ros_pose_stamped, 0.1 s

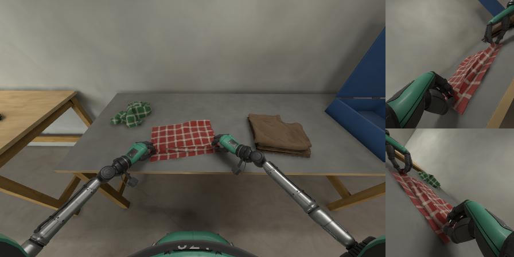R 520 -120 30, 43 38 -82, 62 54 57, 5, tips 17 39 123, 21 60 126, 4 58 125, -13 61 122, -29 63 110. L 481 208 27, 50 -27 -82, -72 40 -57, 4, tips 15 -39 123, 22 -58 125, 4 -59 125, -13 -61 122, -29 -64 110. Base. Head 0 42. Camera 107 0 578, 71 0 -71, 0 -100 0
right_pose: {position: {x: 0.5199, y: -0.1201, z: 0.0304}, orientation: {x: 0.396, y: 0.868, z: 0.273, w: 0.124}}
right_gripper: {position: 0.0055}
right_thumb: {thumb_x: 0.0168, thumb_y: 0.0387, thumb_z: 0.1232}
right_index: {index_x: 0.0215, index_y: 0.0601, index_z: 0.1256}
right_middle: {middle_x: 0.0044, middle_y: 0.0582, middle_z: 0.1246}
right_ring: {ring_x: -0.0127, ring_y: 0.0608, ring_z: 0.1219}
right_little: {little_x: -0.0287, little_y: 0.0625, little_z: 0.1101}
left_pose: {position: {x: 0.4814, y: 0.2077, z: 0.0273}, orientation: {x: -0.484, y: 0.823, z: -0.256, w: 0.153}}
left_gripper: {position: 0.0042}
left_thumb: {thumb_x: 0.0147, thumb_y: -0.0392, thumb_z: 0.1230}
left_index: {index_x: 0.0217, index_y: -0.0583, index_z: 0.1253}
left_middle: {middle_x: 0.0045, middle_y: -0.0587, middle_z: 0.1253}
left_ring: {ring_x: -0.0126, ring_y: -0.0610, ring_z: 0.1224}
left_little: {little_x: -0.0287, little_y: -0.0638, little_z: 0.1105}
base: {forward: 0.0000, left: 0.0000, turn_left: 0.000}
head: {pan: 0.001, tilt: 0.733}

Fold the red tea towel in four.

right_pose: {position: {x: 0.5195, y: -0.1202, z: 0.0307}, orientation: {x: 0.395, y: 0.868, z: 0.274, w: 0.124}}
right_gripper: {position: 0.0293}
right_thumb: {thumb_x: 0.0148, thumb_y: 0.0247, thumb_z: 0.1242}
right_index: {index_x: 0.0205, index_y: 0.0681, index_z: 0.1246}
right_middle: {middle_x: 0.0037, middle_y: 0.0687, middle_z: 0.1247}
right_ring: {ring_x: -0.0120, ring_y: 0.0662, ring_z: 0.1216}
right_little: {little_x: -0.0281, little_y: 0.0682, little_z: 0.1094}
left_pose: {position: {x: 0.4808, y: 0.2080, z: 0.0277}, orientation: {x: -0.484, y: 0.823, z: -0.256, w: 0.152}}
left_gripper: {position: 0.0296}
left_thumb: {thumb_x: 0.0157, thumb_y: -0.0232, thumb_z: 0.1240}
left_index: {index_x: 0.0212, index_y: -0.0686, index_z: 0.1255}
left_middle: {middle_x: 0.0034, middle_y: -0.0697, middle_z: 0.1243}
left_ring: {ring_x: -0.0129, ring_y: -0.0664, ring_z: 0.1218}
left_little: {little_x: -0.0278, little_y: -0.0695, little_z: 0.1095}
base: {forward: -0.0002, left: 0.0000, turn_left: 0.000}
head: {pan: -0.001, tilt: 0.733}
